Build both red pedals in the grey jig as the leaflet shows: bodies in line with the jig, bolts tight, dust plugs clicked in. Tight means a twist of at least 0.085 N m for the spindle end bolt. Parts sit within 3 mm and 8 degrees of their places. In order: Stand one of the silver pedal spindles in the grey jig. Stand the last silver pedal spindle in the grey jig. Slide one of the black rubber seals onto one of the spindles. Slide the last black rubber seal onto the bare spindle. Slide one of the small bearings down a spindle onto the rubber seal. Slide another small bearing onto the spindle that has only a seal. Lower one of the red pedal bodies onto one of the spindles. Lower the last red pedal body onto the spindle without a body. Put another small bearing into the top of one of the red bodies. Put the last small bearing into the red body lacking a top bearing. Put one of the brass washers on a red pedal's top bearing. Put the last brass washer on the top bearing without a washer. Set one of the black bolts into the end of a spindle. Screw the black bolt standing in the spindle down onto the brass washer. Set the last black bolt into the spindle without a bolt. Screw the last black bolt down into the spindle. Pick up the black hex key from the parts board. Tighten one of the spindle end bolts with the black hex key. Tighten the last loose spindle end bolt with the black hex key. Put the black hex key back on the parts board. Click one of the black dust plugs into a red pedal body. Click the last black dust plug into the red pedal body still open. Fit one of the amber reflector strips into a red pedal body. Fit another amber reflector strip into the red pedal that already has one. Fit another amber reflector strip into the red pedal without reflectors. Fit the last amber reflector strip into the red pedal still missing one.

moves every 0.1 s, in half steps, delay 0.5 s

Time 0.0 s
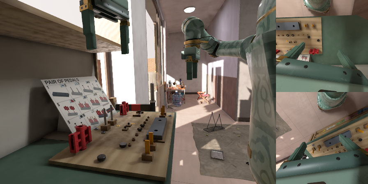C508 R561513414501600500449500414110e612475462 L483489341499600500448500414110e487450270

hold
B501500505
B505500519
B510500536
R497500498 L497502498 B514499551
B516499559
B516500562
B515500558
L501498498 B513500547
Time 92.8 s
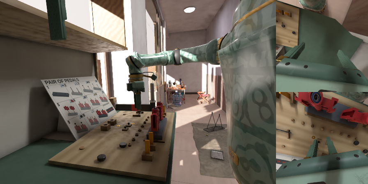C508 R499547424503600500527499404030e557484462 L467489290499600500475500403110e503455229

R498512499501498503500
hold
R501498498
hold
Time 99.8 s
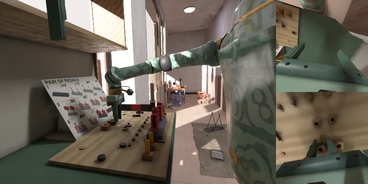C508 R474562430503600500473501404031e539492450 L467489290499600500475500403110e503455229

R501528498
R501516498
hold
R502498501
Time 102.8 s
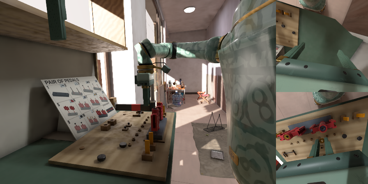C508 R511537399501600501472502404017e550475457 L467489290499600500476500403110e503455229

hold
R507504497
R511508497
R508508498
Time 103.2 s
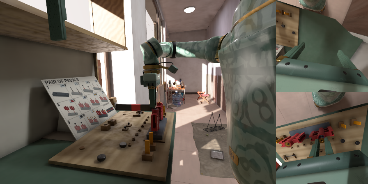C508 R515538395502600501472502404017e549474457 L467489290499600500475500403110e503455229

R506506499
R503504499
hold
hold
hold
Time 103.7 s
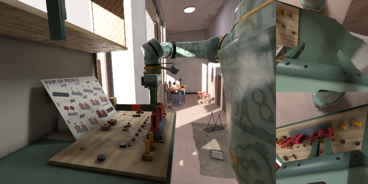C508 R516539395502600501472502404017e549475457 L467489290499600500475500403110e503455229

R500498500499500502513
hold
hold
R501500498
R501498498
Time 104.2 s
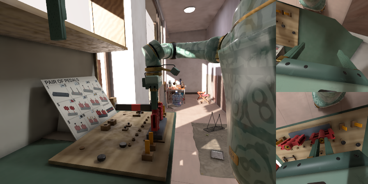C508 R517540395502600501473502404017e549475457 L467489290499600500475500403110e503455229

R500492500
R492488509
R481488523
R465498542
R447512559
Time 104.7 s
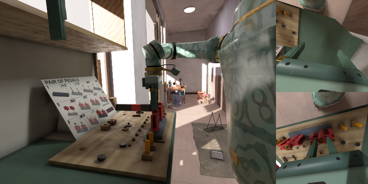C508 R516540395501600501472501404030e549475457 L467489290499600500475500403110e503455229

R438526570
R437534571
R439538571
R442544567
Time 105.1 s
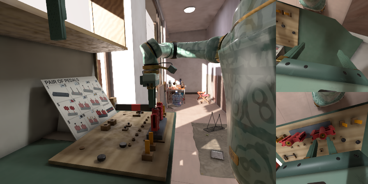C508 R513538398501600501473501404030e550475458 L467489290499600500475500403110e503455229

R445552562502500501500
R449560555
R464556539
R483544520
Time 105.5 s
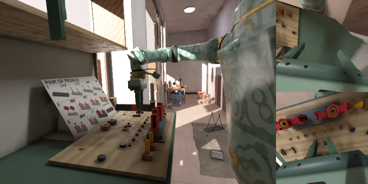C508 R500544413502600500473501404030e552480460 L467489290499600500475500403110e503455229

R496528507
hold
R501502498
hold
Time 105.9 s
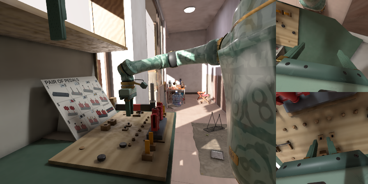C508 R489556425503600500473501404030e550487458 L467489290499600500476500403110e503455229

hold
R500508500500500500494
R499518497
R499520497
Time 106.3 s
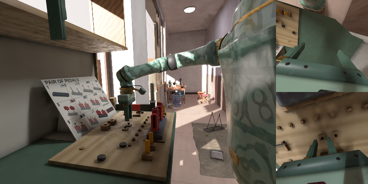C508 R487561427502600501473501404030e549490458 L467489290499600500475500403110e503455229

R501518498
R502510501
hold
hold
hold
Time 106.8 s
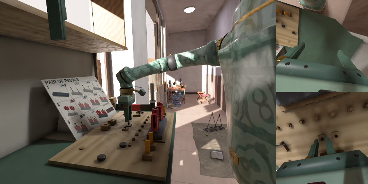C508 R487563427502600501473501404024e549491457 L467489290499600500475500403110e503455229

R501498498500500500483
hold
hold
hold
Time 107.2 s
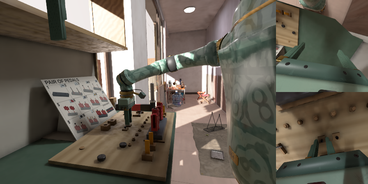C508 R487565427502600501473501404024e548493457 L467489290499600500475500403110e503455229

R502492501500498500500
R502478501500494500500
R506466499500474500500
R515458498500440500500
R523458500500416500500
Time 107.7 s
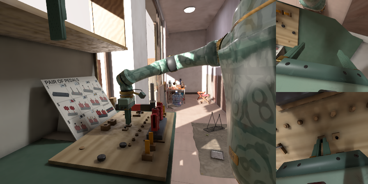C508 R487565427502600501473501404008e548493457 L467489290499600500475500403110e503455229

R528462501500408500500
R529468499500406500500e523490512
R527472498500404500500
R526474500501404498500
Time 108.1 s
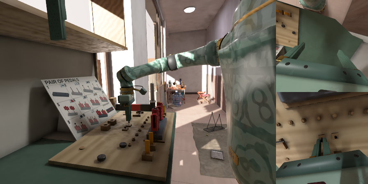C508 R488560426502600501487501401008e549491458 L467489290499600500476500403110e503455229

R526476500501404498500
R529478499498404499500
R527480498500404500500
R526480500500404500500
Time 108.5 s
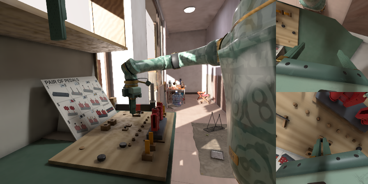C508 R494552426501600500554500416008e554489461 L467489290499600500475500403110e503455229

R526480500500404500500
R526482500500404500500
R526482500500404500500
R529482499500404500500
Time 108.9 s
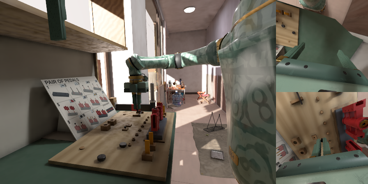C508 R499547426502600500596498473008e559489463 L467489290499600500475500403110e503455229

R529482499500404500500
R529482499500404500500
R529482499500404500500
R531482500500404500500
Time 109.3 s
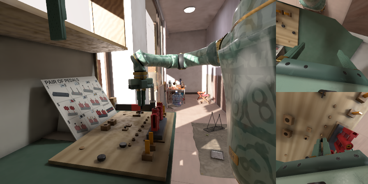C508 R505543426501600500590499544008e564490465 L467489290499600500475500403110e503455229

R533484500500404500500
R536482499500404500500
R538482500500404500500
R540484499500410500500
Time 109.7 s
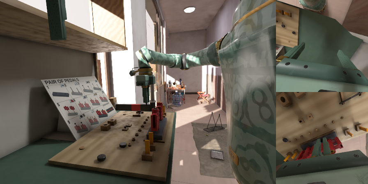C508 R511539426501600500538499593008e569491466 L467489290499600500475500403110e503455229

R543488499500416500500
R536498499500434500500e531492503
R522510499500462500500
R507512500500484500500
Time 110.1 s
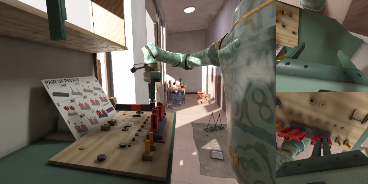C508 R518536426501600500467500594008e574491467 L467489290499600500475500403110e503455229

R502508501
hold
hold
R501498498
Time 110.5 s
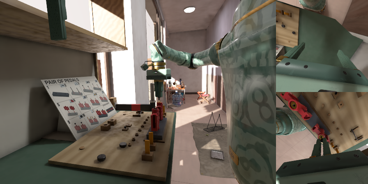C508 R526534426501600500422501563008e582490468 L467489290499600500476500403110e503455229

hold
R503502502501500498500
R503504502
R502506501
R502506501
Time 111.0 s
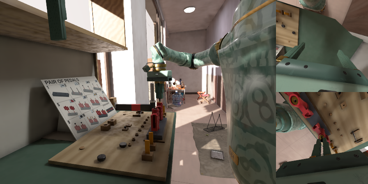C508 R526536426501600500420501560008e583490468 L467489290499600500475500403110e503455229

R502506501
hold
R500500500
hold
hold
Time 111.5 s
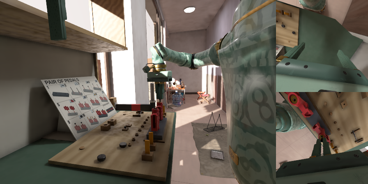C508 R527537426502600501420501560008e583490468 L467489290499600500475500403110e503455229

R500498500
R501494498
R499494494
R494498491
R494504494
R499510497
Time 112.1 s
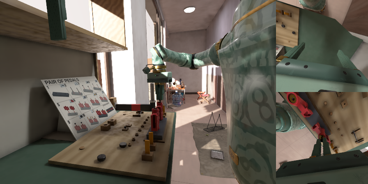C508 R527537427502600501420501560008e583491468 L467489290499600500475500403110e503455229

R501510498
R500506500
R500506500
hold
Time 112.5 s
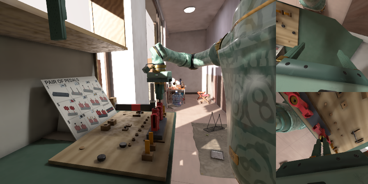C508 R526537426502600501420501560008e582491468 L467489290499600500476500403110e503455229

hold
R502498501
R502492501
R502488501
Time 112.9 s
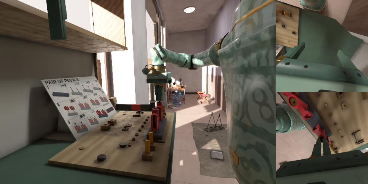C508 R526538425502600501420501560008e581491468 L467489290499600500475500403110e503455229

R501486498
R501490498
hold
hold
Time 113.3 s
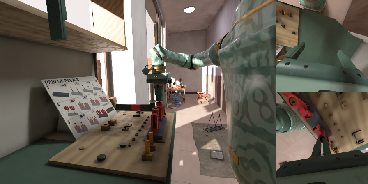C508 R526538425502600501420501560008e581491468 L467489290499600500475500403110e503455229

R502502501
R502506501
R502510501
R500512500
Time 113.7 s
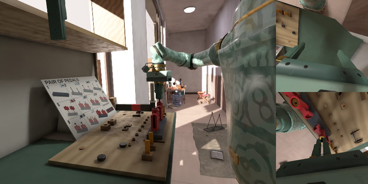C508 R526536425502600501420501560008e581491468 L467489290499600500476500403110e503455229

R500510500
R501506498
hold
hold
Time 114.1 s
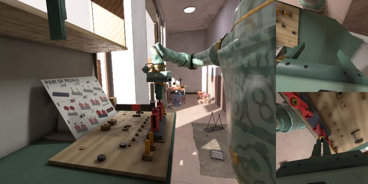C508 R526537425502600501420501560008e581491468 L467489290499600500475500403110e503455229

hold
R502500501
R502494501
R500488500
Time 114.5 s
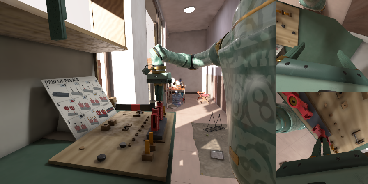C508 R526538425502600501420501560008e582491468 L467489290499600500475500403110e503455229

R501486498
R501490498
hold
hold
hold
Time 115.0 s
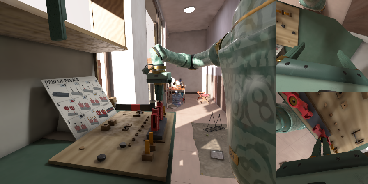C508 R526538426502600501420501560008e582491468 L467489290499600500475500403110e503455229

R500502500
R500506500
R500510500
R500510500
R500508500
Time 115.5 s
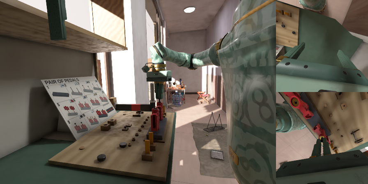C508 R526536425502600501420501560008e581491468 L467489290499600500475500403110e503455229

R501508498
hold
R502508501
R502508501
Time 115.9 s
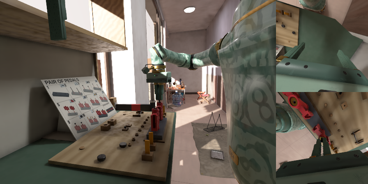C508 R526538425502600501420501560008e581491468 L467489290499600500475500403110e503455229

hold
hold
R502502501
R502496501
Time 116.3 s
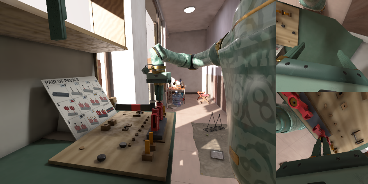C508 R526538425501600501420501560008e581492468 L467489290499600500475500403110e503455229

R503490499
R501486498
hold
hold
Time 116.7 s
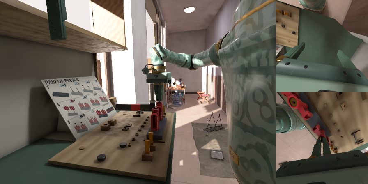C508 R526538425501600501420501560008e581492468 L467489290499600500475500403110e503455229

hold
R502502501
R503504502
R503508502
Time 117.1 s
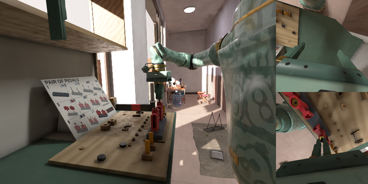C508 R526536425502600501420501560008e581491468 L467489290499600500476500403110e503455229

R502512501
R500510500
R501508498
hold
hold
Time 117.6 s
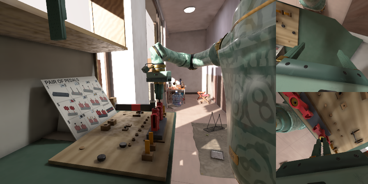C508 R526537426502600501420501560008e581491468 L467489290499600500475500403110e503455229

hold
R502500501
R502494501
R500488500
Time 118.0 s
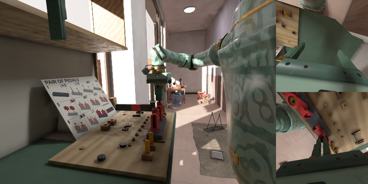C508 R526538426502600501420501560008e582492468 L467489290499600500475500403110e503455229

R501484498
hold
hold
hold
R500504500
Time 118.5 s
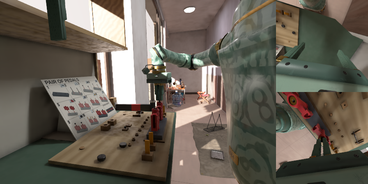C508 R526538426502600501420501560008e582491468 L467489290499600500475500403110e503455229

R500506500
R500508500
R500508500
hold
hold
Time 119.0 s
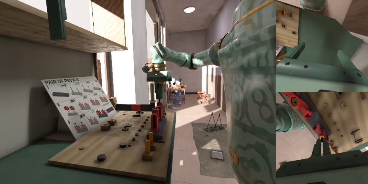C508 R526536426502600501420501560008e582491468 L467489290499600500475500403110e503455229

R502500501
R503500502
hold
hold
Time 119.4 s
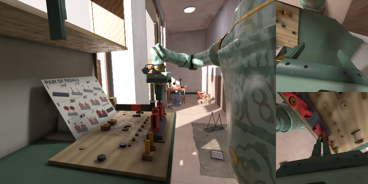C508 R526538426502600501420501560008e582492468 L467489290499600500475500403110e503455229

R500502500
R500504500
hold
hold
